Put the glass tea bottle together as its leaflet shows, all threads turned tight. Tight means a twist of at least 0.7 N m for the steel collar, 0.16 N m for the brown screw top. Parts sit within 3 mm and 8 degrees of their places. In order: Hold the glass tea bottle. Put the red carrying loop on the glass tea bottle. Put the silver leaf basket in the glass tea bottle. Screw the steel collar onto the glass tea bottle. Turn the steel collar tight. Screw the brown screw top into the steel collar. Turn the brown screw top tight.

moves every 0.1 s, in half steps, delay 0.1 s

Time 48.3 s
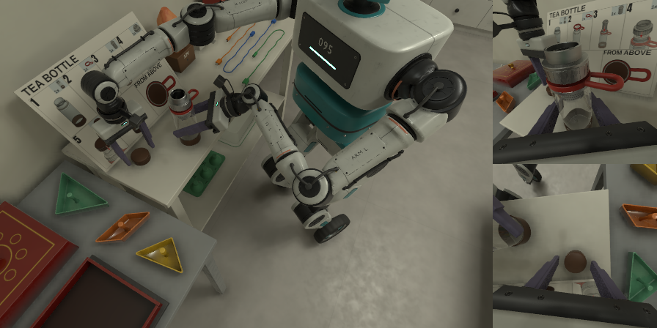C557 R415677372500600500433500426078e468602425 L444664393410544503503500600067e538643324

R500514498
R500506500
hold
hold
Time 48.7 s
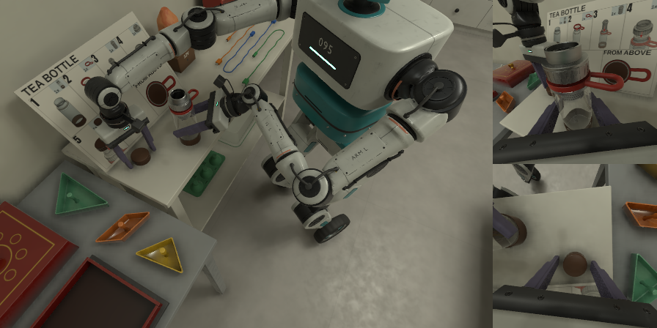C557 R415679372500600500433500426078e468604425 L444664393410544503503500600067e538643324

hold
R500500500500500500468
hold
hold
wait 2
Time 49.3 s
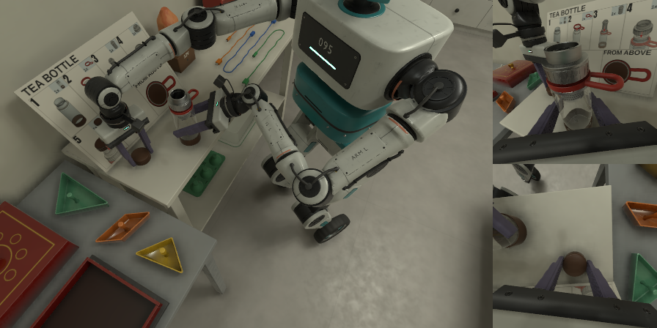C557 R415679372500600500433500426056e468604425 L444664393410544503503500600067e538643324

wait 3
R500486500500496500500
R502466500500490500500e496474509
R507438505500474500500e489454525 Le504506501
R514414509500456500500e487444537
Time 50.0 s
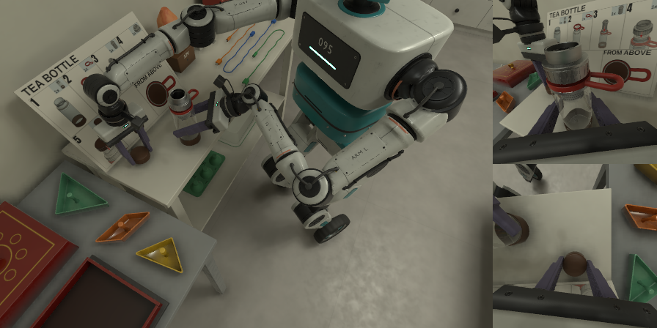C557 R415673372500600500438500422056e467598427 L444664393410544503504500600067e539644324

R524400515500438498500e490438547
R532392518500424498500e492438547
R537392521502418498500
R539394522502416500500
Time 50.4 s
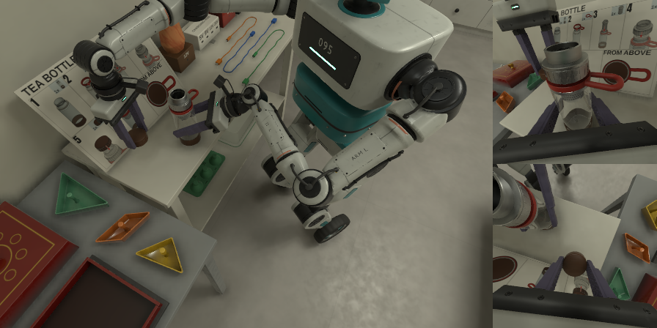C557 R421651375499600500483499401056e465585438 L444664393410544503504500600067e539644324

R549400526500412498500
R560408530500408498500e503454554
R571424538502404498500e505460562
R581440544502404498500e504472567
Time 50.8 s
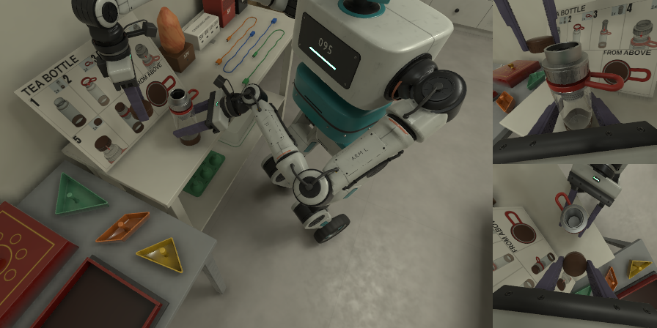C557 R433630382499600499550500413056e465575451 L444664393410544503504500600067e539644324

R586462547502412498500e502486569
R581484544502424498500e501500561
R555508529502450498500e498510539
R525522513502476498500e497512517
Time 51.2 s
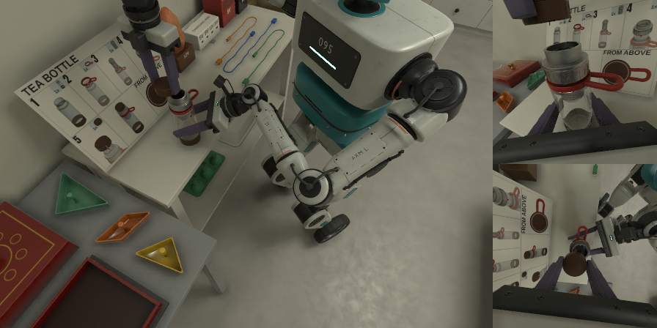C557 R450623391499600500591501459056e466574464 L444664393410544503504500600067e539644324

R509518502
hold
R500500500500500498500
hold
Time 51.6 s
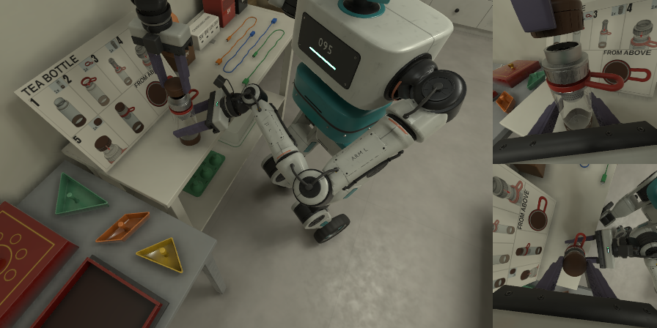C557 R452626392500600500593500464056e465575464 L444664393410544503504500600067e539644324

hold
R500510500
R500522502
R498526502
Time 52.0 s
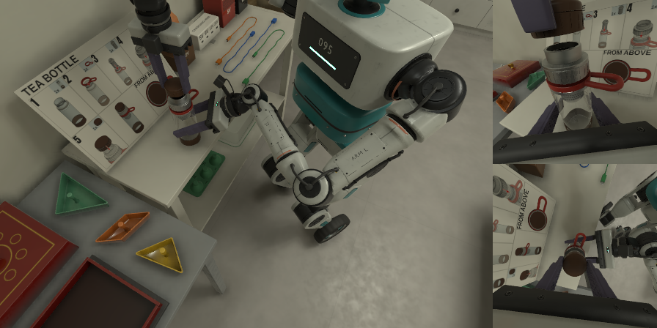C557 R452628392500600500594500465056e465576465 L444664393410544503504500600067e539644324

R500524500
R500520500
R500514500
hold
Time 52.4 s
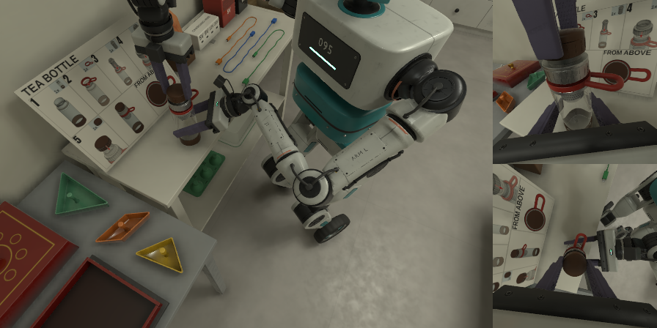C557 R452632393500600500593500464056e464578465 L444664393410544503504500600067e539644324

hold
R500504500500528500500
R500504500500560500500e503492503
R500504500500586500500
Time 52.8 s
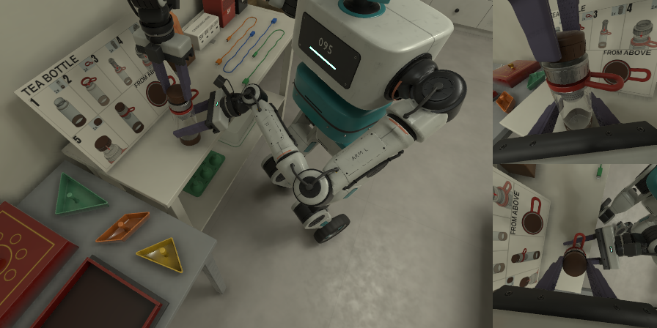C557 R452632393500600500584500445056e465577466 L444664393410544503504500600067e539644324

R500504500500602502500e505486503
R500504500500610502500
R500504500500614500500e506484501
R500504500500614500500
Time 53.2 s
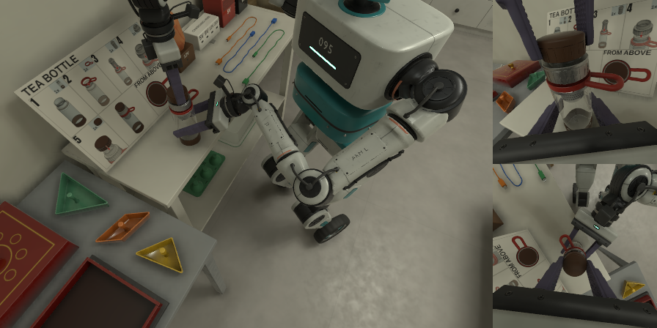C557 R452632392500600500518500402056e466574466 L444664393410544503504500600067e539644324

R500504500500612500500
R500504500500612500500e506484499
R500504500500612500500
R500504500500612500500
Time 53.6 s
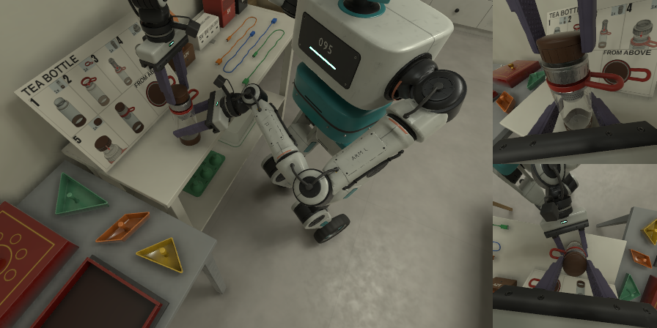C557 R452633392500600499438500422056e467571466 L444664393410544503504500600067e539644325

R500504500500612500500e507482496
R500504500500614500500
R500504500500614500500e509480496
R500504500500612500500
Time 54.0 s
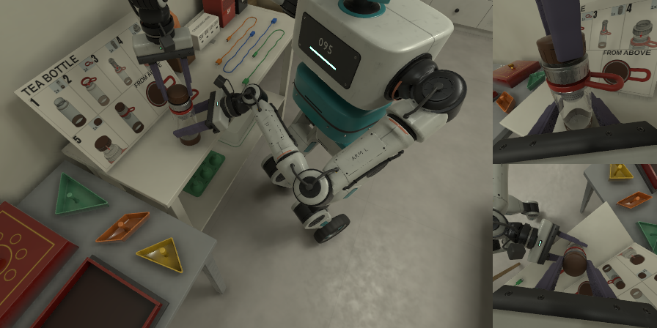C557 R452633392500600499400500495056e469567466 L444664393410544503504500600067e539644324

R500504500500612500500
R500504500500612500500e509480496
R500504500500612500500
R500504500500612500500e511478494
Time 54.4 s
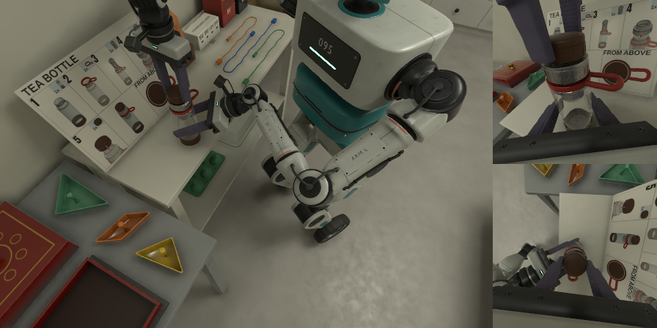C557 R451633392500600500431500572056e471563465 L444664393410544503504500600067e539644324

R500504500500612500500
R500504500500612500500e513478493
R500504500500612500500
R500504500500612500500
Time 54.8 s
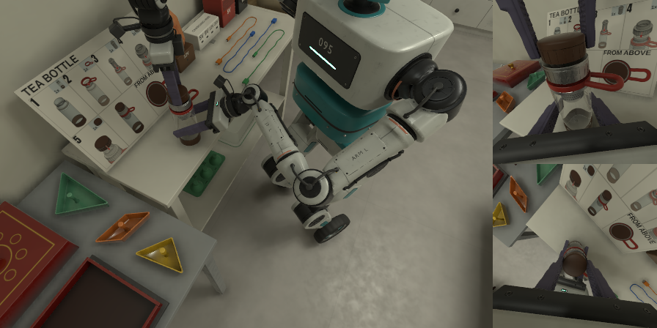C557 R451633392500600500509500600056e473559464 L444664393410544503504500600067e539644324

R500504502500612500500
R502502500500612500500e502498500
R502502500500612500500
R500502500500612500500
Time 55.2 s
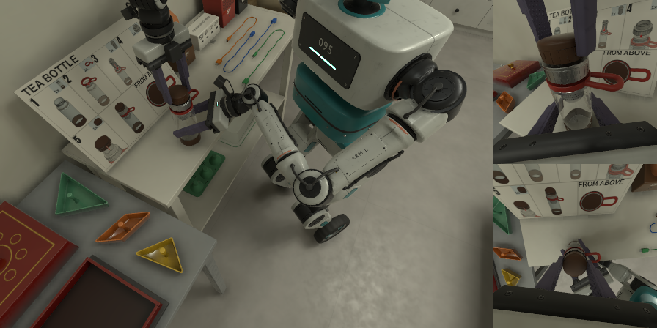C557 R451633393500600500581500559056e475557464 L444664393410544503504500600067e539644324

R502502500500608500500
R502502500500592500500
R500502500500570500500
R500502500500540500500
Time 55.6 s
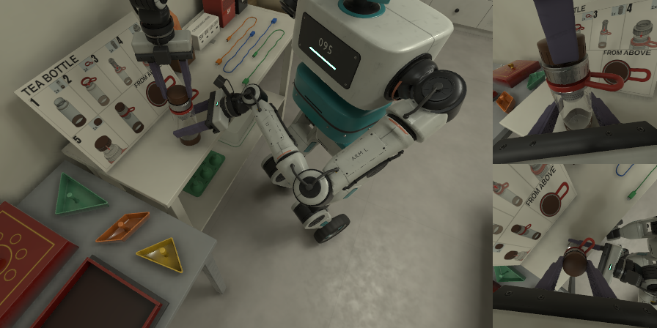C557 R452633393500600500600500494056e477554462 L444664393410544503504500600067e539644324

hold
hold
hold
R500502500500500500514
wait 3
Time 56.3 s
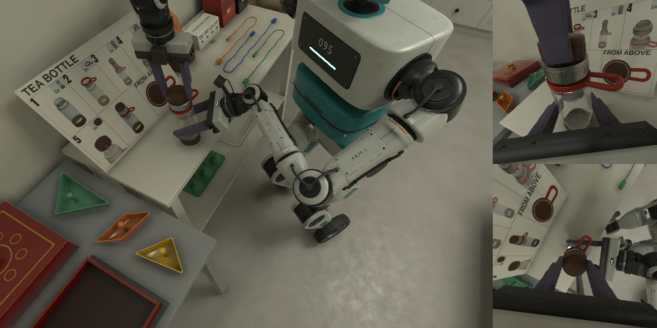C557 R452633393500600500599500488056e477553462 L444664393410544503504500600067e539644324

hold
hold
R500500500500484500500
R500500500500458500500
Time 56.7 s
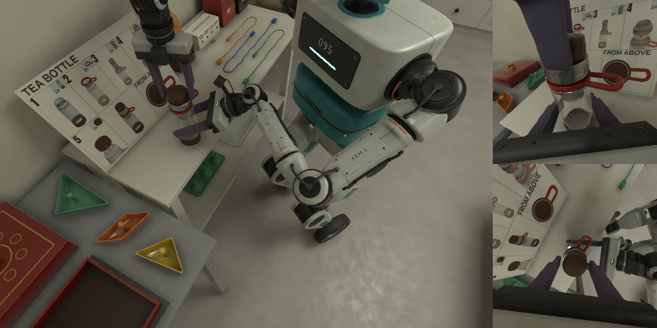C557 R452633393500600500599500489070e477554462 L444664393410544503504500600067e539644324

R498500500500432500500e489512504
R500498498500408500500
R500500498500396500500
R500500500500392500500e487522507
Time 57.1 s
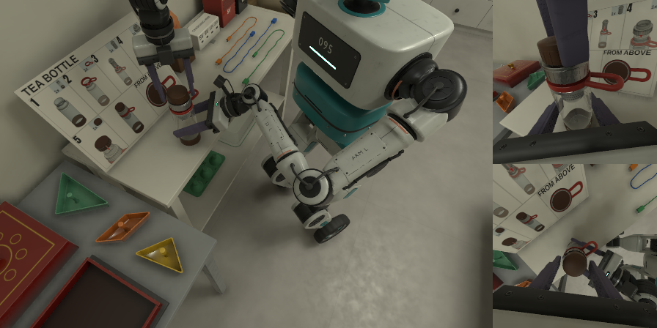C557 R452633392500600500589500545070e473558464 L444664393410544503504500600067e539644325

R500500500500392500500
R500500500500392500500
R500500500502392500500e490518502
R500500498502392500500
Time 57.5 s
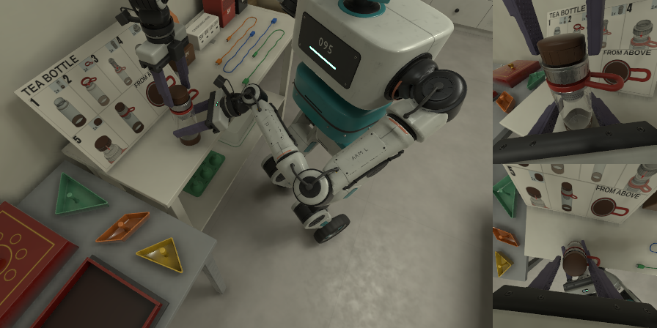C557 R452633392500600500527500596070e471563465 L444664393410544503504500600067e539644324

R502500498500390500500e490518502
R500500500500390498500
R500500502500392500500e492516502
R500500500500392500500
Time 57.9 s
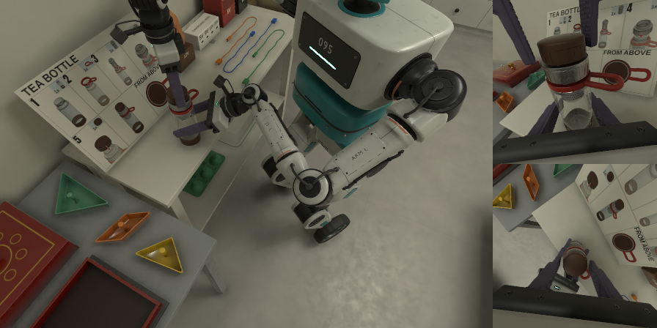C557 R451633392500600500447500585070e469567466 L444664393410544503504500600067e539644324

R502500500500392500500
R500500500500392500500e494514499
R500500502500392502500
R500498500500392500500
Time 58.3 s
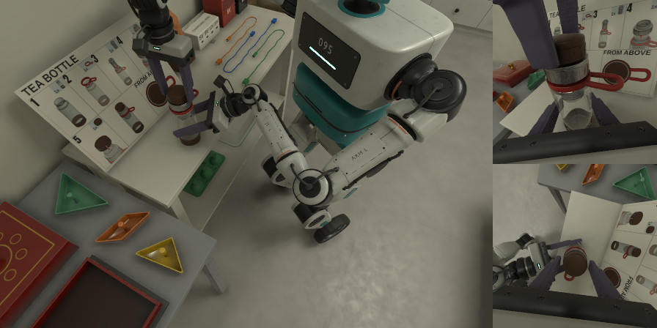C557 R452633392500600500402500518070e467571466 L444664393410544503504500600067e539644324

R500500500502392500500e493514497
R500500500500392500500
R502500500500400500500e496510501
R500502500500418500500
